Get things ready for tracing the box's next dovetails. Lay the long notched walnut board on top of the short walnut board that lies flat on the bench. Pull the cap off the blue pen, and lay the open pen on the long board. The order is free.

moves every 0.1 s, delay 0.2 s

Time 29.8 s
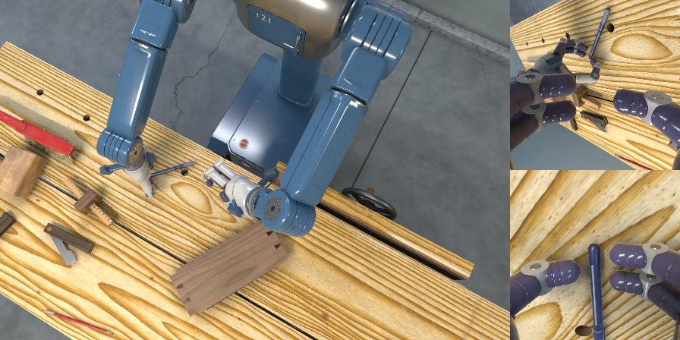C574 R429759320500600500469500595022t500480629i512519631m488519631e460664392 L478713302441572537544567440027t500523630i512478631m488478631e552649355

R502504502
R502504503
R502499503
R502498502 L501500502
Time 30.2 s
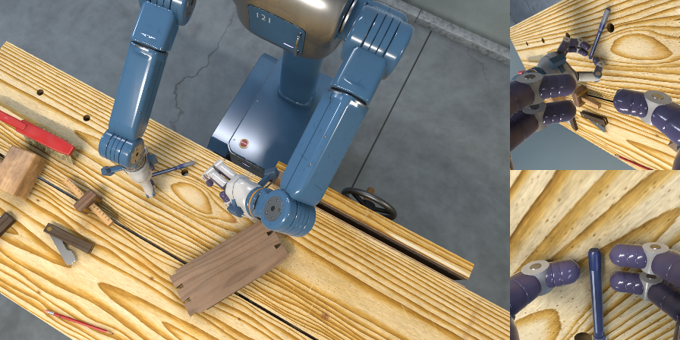C574 R429760320500600500469500595021t500480629i512518630m488518630e460665391 L478713302441572537544567440027t500523630i512478631m488478631e552649355

Rm500501501
hold
hold
hold
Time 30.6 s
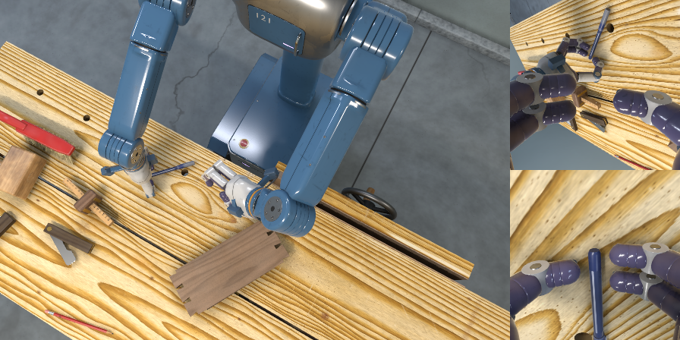C574 R429760320500600500469500595021t500480629i512519630m488519631e460665391 L478713302441572537544567440027t500523630i512478631m488478631e552649355

hold
R502500502t500505500i500495500m500495500
hold
Ri500495500m500495500
Rt500503500i500495500m500495500
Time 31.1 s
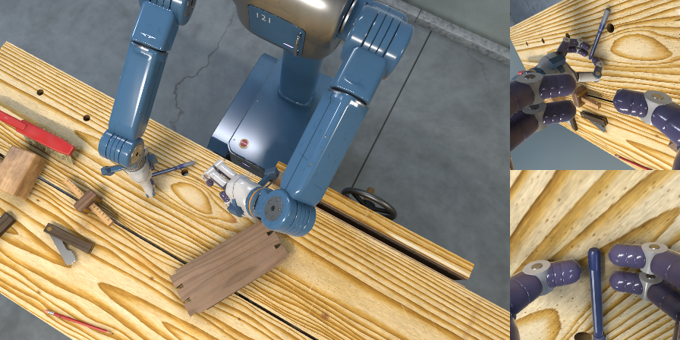C574 R429760320500600500469500595015t500483629i512516631m488516631e460665391 L478713302441572537544567440027t500523630i512478631m488478631e552649355

Rt500503500i500495500m500495500
Ri500495500m500495500
Rt500503500i500495500m500495500
Rt500499500i500498500m500495500
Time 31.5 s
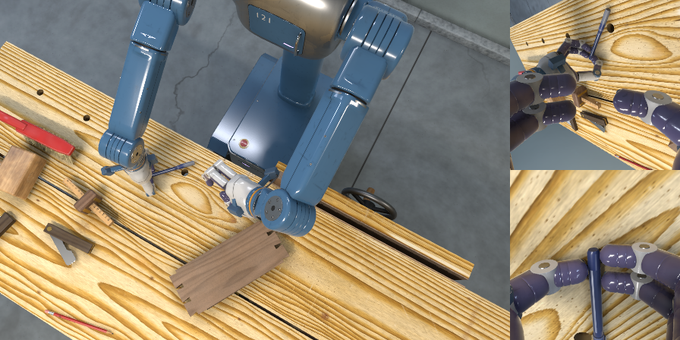C574 R429760320500600500469500595007t500487629i512510630m488511630e460665391 L478713302441572537544567440027t500523630i512478631m488478631e552649355

Rt500501499m500500499
Rt500503497i500499498m500499498
Rt500505497i500497498m500498498
hold
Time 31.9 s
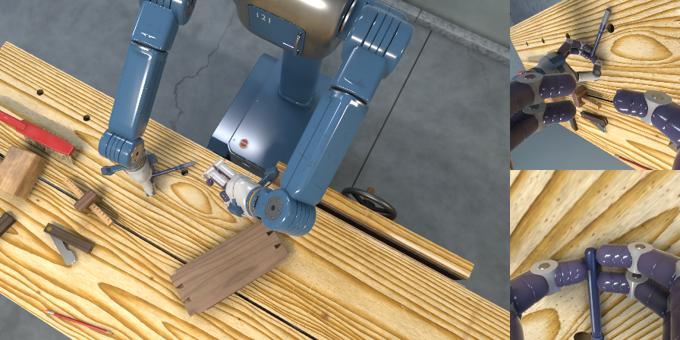C574 R429760320500600500469500595006t500487629i512509630m488509630e460665391 L478713302441572537544567440027t500523630i512478631m488478631e552649355

Rm500496499
Rt500504499i500496499
hold
R502498502
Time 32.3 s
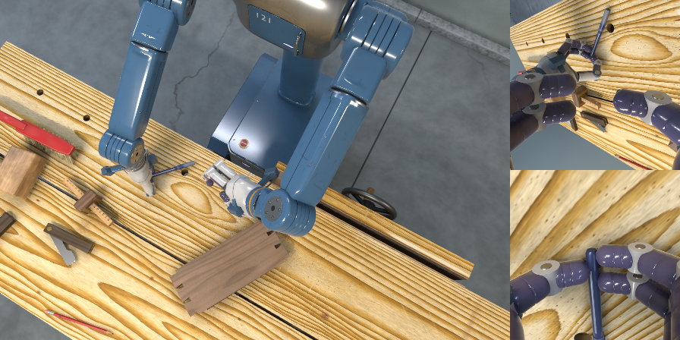C574 R429760320500600500469500595004t500488629i512509630m488509630e460665391 L478713302441572537544567440027t500523630i512478631m488478631e552649355

R502491502t500505498i500496498m500496498
R503481501
R504469500498498498500
R505462498495496497500
R506463496491493495500
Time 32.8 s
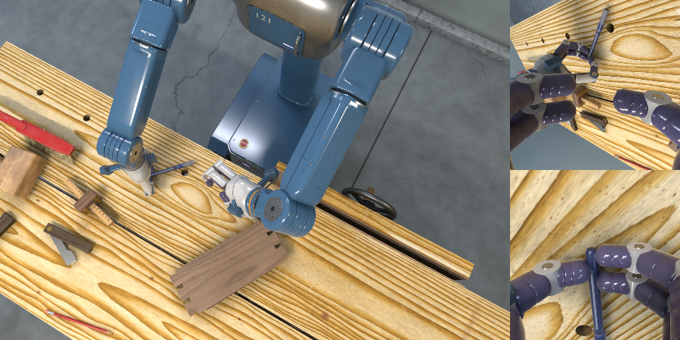C574 R429755319500600500469500595003t500488629i512508630m488509630e461662393 L478713302441572537544567440027t500523630i512478631m488478631e552649355

R506470495488490493500
R507476494487489493500
R507478491486489493500
R509480489485488493500
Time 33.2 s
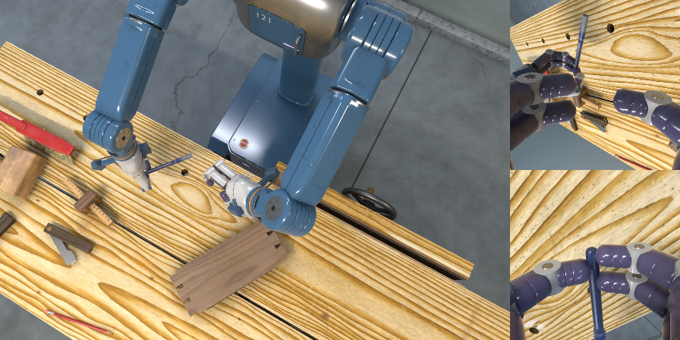C574 R431741316509599486459516590003t500488629i512508630m488509630e460655399 L478713302441572537544567440027t500523630i512478631m488478631e552649355

R510481487485488494500
R512484486485489495500
R513486485484490495500 L500500503
R513489484484490495500 L495506506
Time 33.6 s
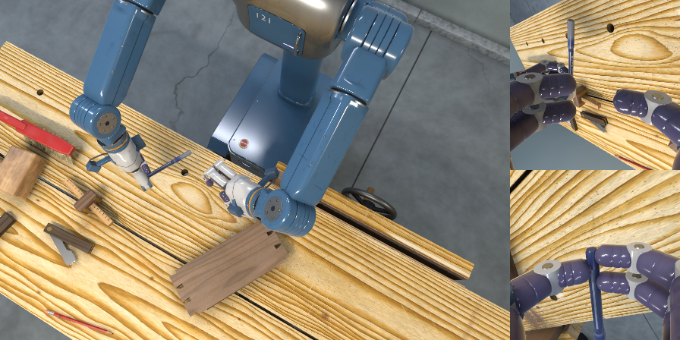C574 R435733310521593469448537576003t500488629i512508630m488509630e458652403 L478713302441572537544567440027t500523630i512478631m488478631e552649355

R513491483484490496500 L490513509
R514493482483490496500 L486516510
R514495482483491497500 L486516510
R515496481486493497500 L489514510
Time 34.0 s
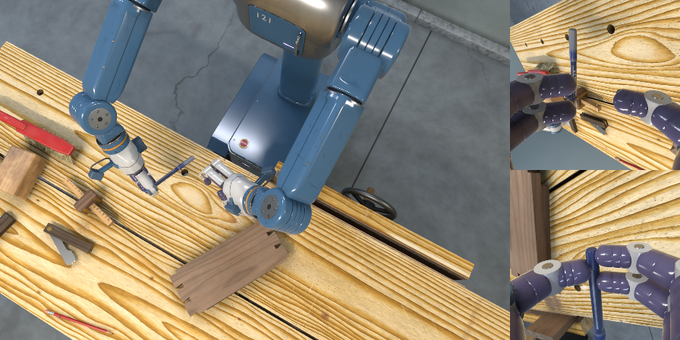C574 R440729302533582453441556557003t500488629i512508630m488509630e457653403 L475717304441572537544567440027t500523630i512478631m488478631e548650355

R515497482491495498500 L492511509
R511498490495498499500 L496505506
hold
R503499503499500500500 L501499503
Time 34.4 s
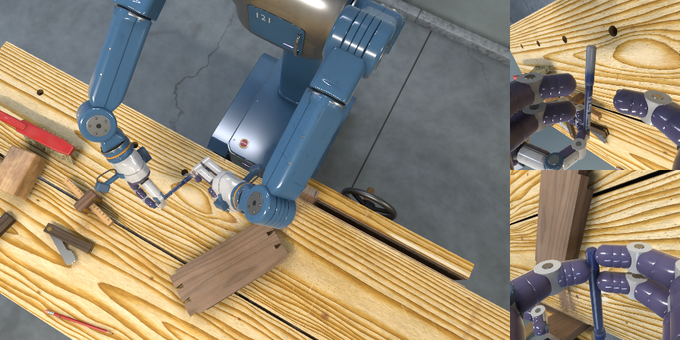C574 R446727293540572444438567542003t500488629i512508630m488509630e458656400 L470723307441572537544567440027t500523630i512478631m488478631e544651356

hold
hold
hold
hold
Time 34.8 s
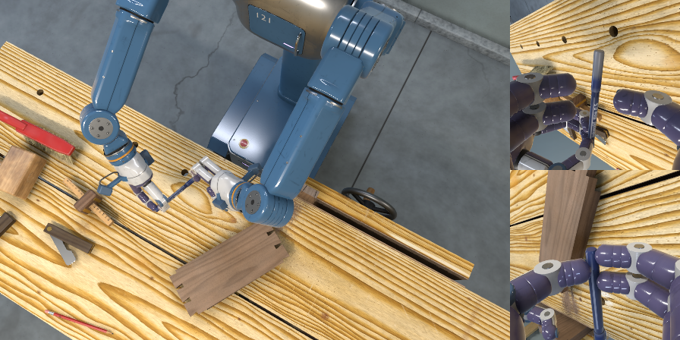C574 R446727293540571443438567541003t500488629i512508630m488509630e458655400 L470723307441572537544567440027t500523630i512478631m488478631e544651356

L501500502
hold
L501499502
hold
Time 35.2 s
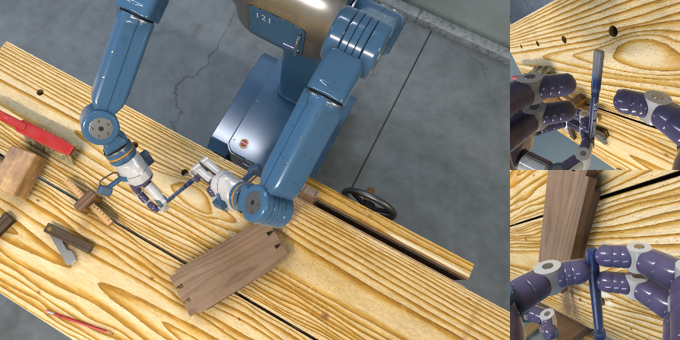C574 R446728293540572443438567541003t500488629i512508630m488509630e458655400 L470723307441572537544567440027t500523630i512478631m488478631e544651356

hold
Rt500507497i500493497m500493497 L495507507
Rt500508496i500492496m500493496 L489515511499500501500
Rm500492496 L486518512498501501500
Rt500509495 L487516511498501501500
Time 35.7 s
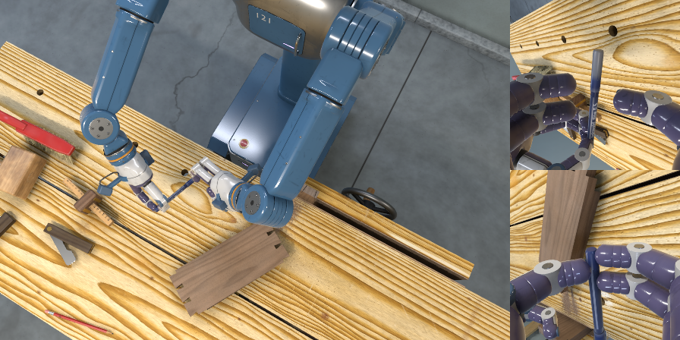C574 R446728293540572443438567541002t500489629i512508630m488508631e458655400 L468725308441572537544567440027t500523630i512478631m488478631e542652357

L490513509
L493509508
L497504505
hold
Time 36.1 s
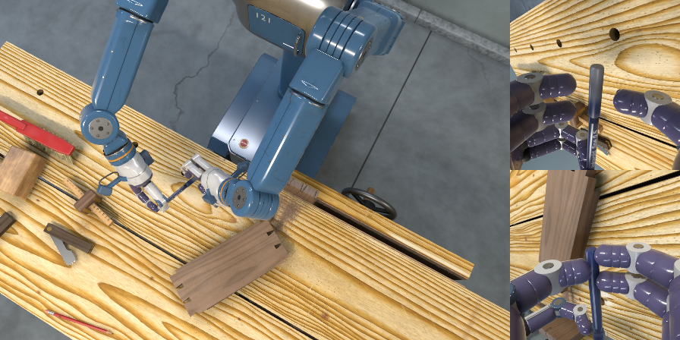C574 R446728293540572443438567541002t500489629i512508631m488508631e458655400 L463732311441572536543566438027t500523630i512478631m488478631e537653358

hold
Lt500495500i500505500m500505500
hold
L501499503t500495500i500505500m500505500
Lt500497500i500505500m500505500
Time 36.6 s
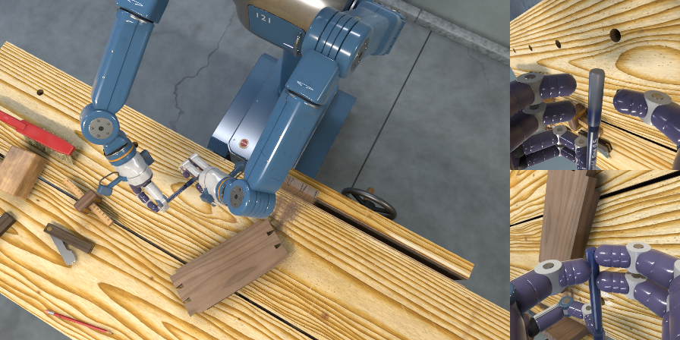C574 R446728293540572443438567541002t500489629i512508631m488508631e458655400 L462733311441572536543566438023t500520630i512480631m488480631e537654358

Lt500498500i500505500m500505500
Lt500497500i500505500m500505500
Lt500497500i500505500m500505500
Lt500496500i500505500m500505500
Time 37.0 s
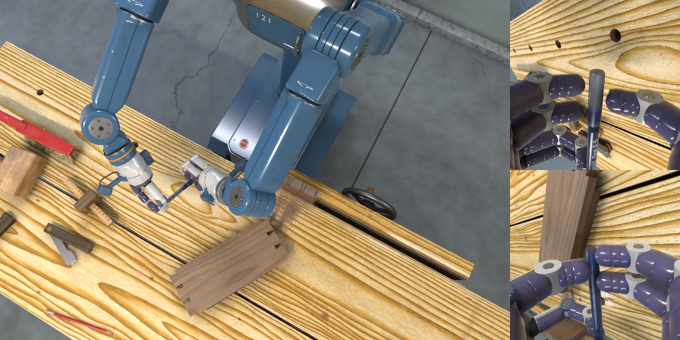C574 R446728293540572443438567541002t500489629i512508631m488508631e458655400 L462733311441572536543566438013t500516630i512486631m488486631e537654358

Lt500496500i500505500m500505500
Lt500499498i500501499m500501499
Lt500496496i500503497m500503497
Lt500493494i500506496m500506496
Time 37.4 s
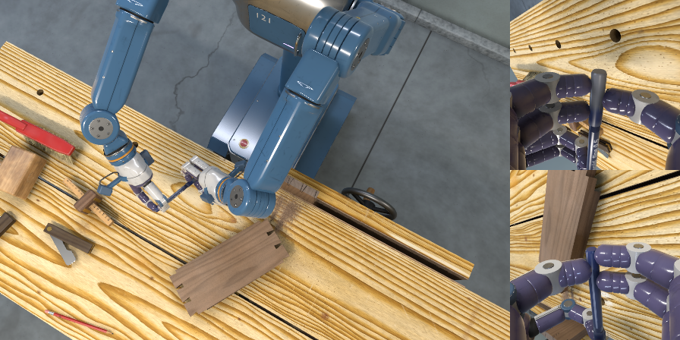C574 R446728293540572443438567541002t500489629i512508631m488508631e458655400 L462733311441572536543566438007t500514631i512490632m488490631e537654358

Lt500492495i500506496
Lt500492496i500507497m500507497
Lt500492496
hold
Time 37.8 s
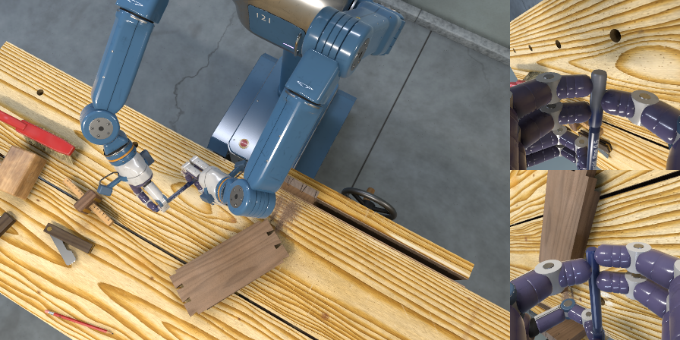C574 R446728293540572443438567541002t500489629i512508631m488508631e458655400 L462733311441572536543566438005t500513629i512491630m488490630e537654358

hold
R501499502
R500498501 L502499504
R500498500 L503499505
R499497499 L505500507
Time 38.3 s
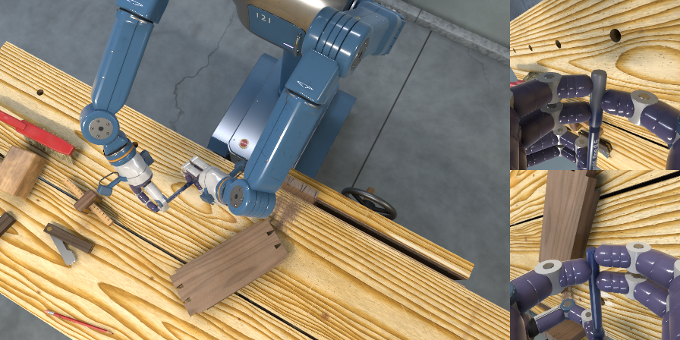C574 R446728293540572443438567541002t500489629i512508631m488508631e457656400 L462733311440572535543566438005t500513629i512491630m488491630e537654358

R497497498 L506500507
R496497497 L507501508
R495497496 L508501509
R495497496 L507501509
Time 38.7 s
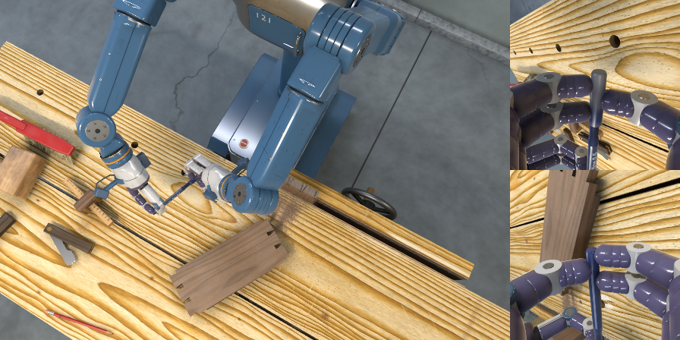C574 R444727291540572443438567541002t500489629i512508631m488508631e456657398 L464734314440572535543566438005t500513629i512491630m488490630e538652359

R496496497 L507501509
R498497498 L506500508
R500498500
hold
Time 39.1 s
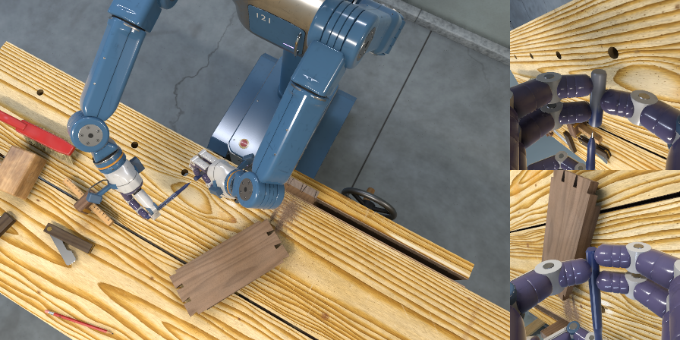C574 R441726288540572443438567541002t500489629i512508631m488508631e453660397 L467734316440572535543566438005t500513629i512491630m488490630e539650361

R502499503 Lt500493497i500508496m500507496
hold
L502500501
L511507495498501500500
L518514489496502499500
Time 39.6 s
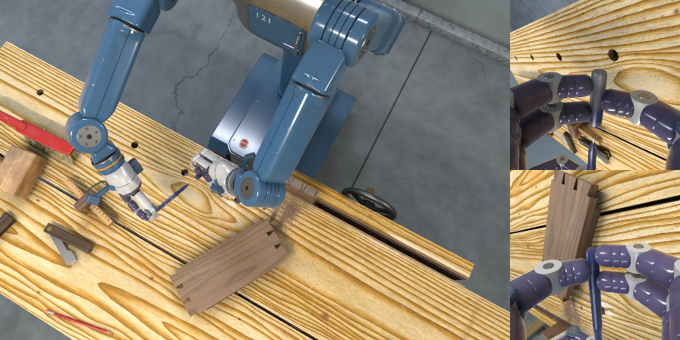C574 R441726288540572443438567541002t500489629i512508631m488508631e453660397 L467734316441572536543566438005t500513629i512491630m488491630e539650361

L517516488492505497500
L512515489487507496500
L507514492484509494500
L504514494484510494500
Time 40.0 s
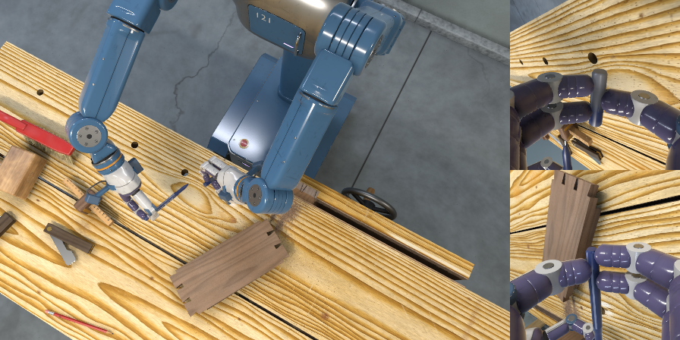C574 R441726288540572443438567541002t500489629i512508631m488508631e453660397 L473740311444576533541559431005t500513629i512491630m488491630e542651357

L502515494485510493500
L501516493486510493500
L500517493486510493500
L499517495487510493500
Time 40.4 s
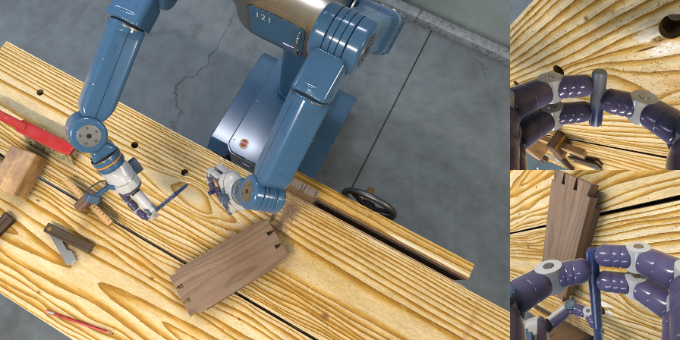C574 R441726288540572443438567541002t500489629i512508631m488508631e453660397 L475747307456587522535539415005t500513629i512491630m488491630e537653359

L498518497490508494500
L498519498494505496500
L498516499497502499500
L499511500499501500500t500494497i500505497m500505497
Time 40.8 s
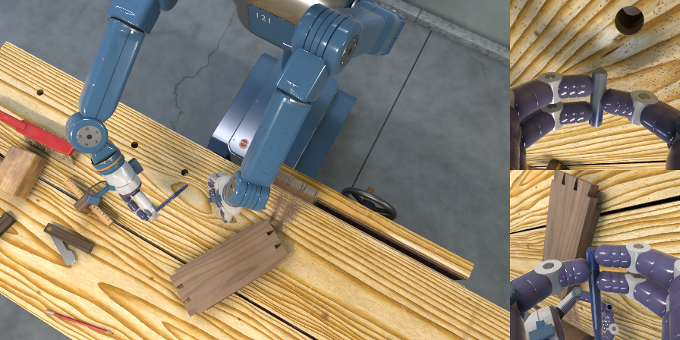C574 R441726288540572443438567541002t500489629i512508631m488508631e453660397 L474756304467594512526521406005t500513629i512491630m488491630e531656360

L501505502t500498499i500502499m500502499
L501503503t500501500i500499500m500499500
Ri500492495m500491494 Lt500504500i500498500m500496500
Lt500506501i500496500m500494500
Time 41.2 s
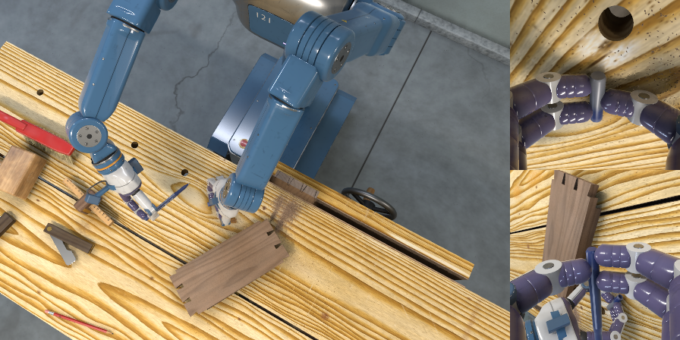C574 R441726288540572443438567541002t500489629i512508631m488508631e453660397 L474759303468594511525519405005t500513629i512490630m488491630e530658359

Lt500512502i500488500m500489500
Lt500513503i500487500
Lt500514503i500491500
Lt500512503i500498500
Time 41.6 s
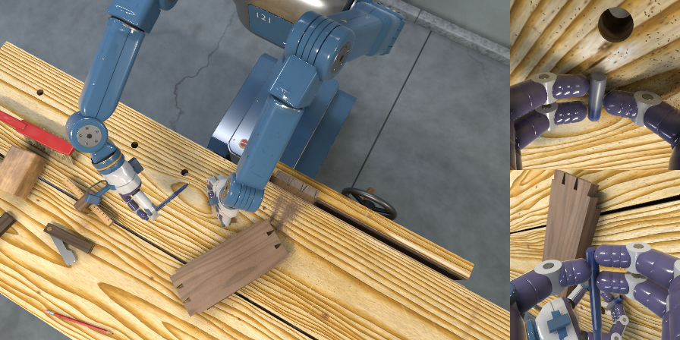C574 R441726288540572443438567541002t500489629i512508631m488508631e453660397 L474759303468594511525519405017t500517627i512483630m488483630e530658359

hold
Li500502500
Lt500507504
L501502502
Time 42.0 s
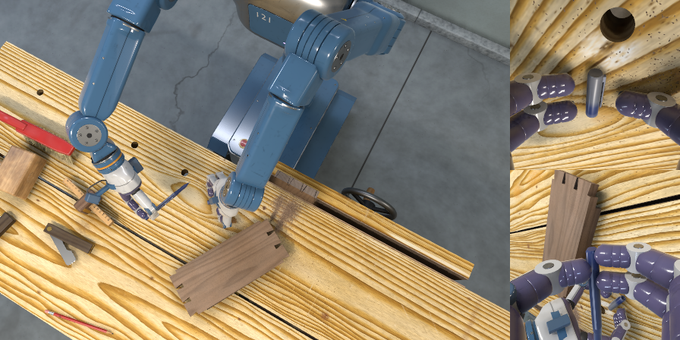C574 R441726288540572443438567541002t500489629i512508631m488508631e453660397 L474759303468594510525519405029t500525627i512479630m488479630e530658359

Lt500505505
hold
L501501501t500504505
L503494500t500504505
L505483498503500501500
L506469495505498503500t500501502
L506460495507495504500t500495498
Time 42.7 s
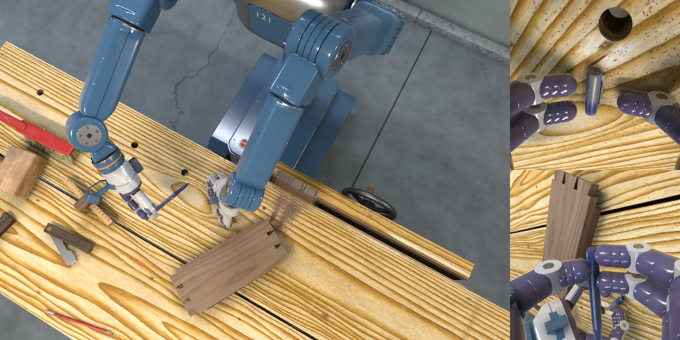C574 R441726288540572443438567541002t500489629i512508631m488508631e453660397 L474757303468594511525519405032t500528632i512479630m488479630e532657359

L504460495509493506500t500494496
L502464494512491507500t500495497
L500468493514490507500
L498469492515491506500
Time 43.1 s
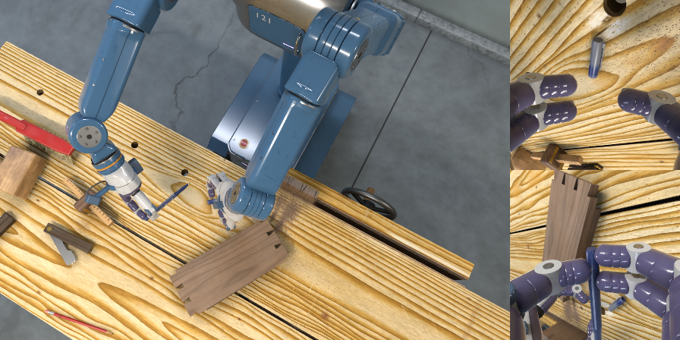C574 R441726288540572443438567541002t500489629i512508631m488508631e453660397 L476742300460590518530531410028t500524630i512479630m488479630e540654356

L494468493515491506500
L491469495515491506500
L486471497514492506500
L481475499514493505500
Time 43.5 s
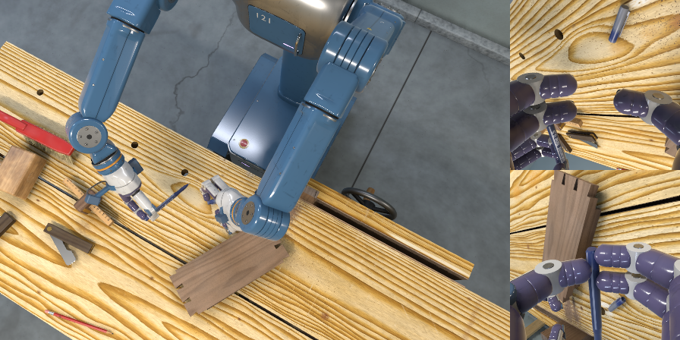C574 R441726288540572443438567541002t500489629i512508631m488508631e453660397 L474729296449581530538553424027t500523630i512479630m488479630e544657350

L476485503510495503500
L474497508505497502500
Rt500508496 L478505511502499501500
L485508512
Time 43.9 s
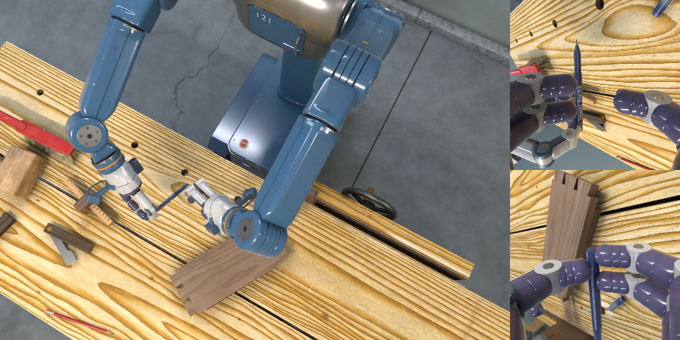C574 R441726288540572443438567541002t500489629i512508631m488508631e453660397 L465720294442572538542566437026t500523630i512479630m488479630e539663347

L494506509
hold
hold
hold
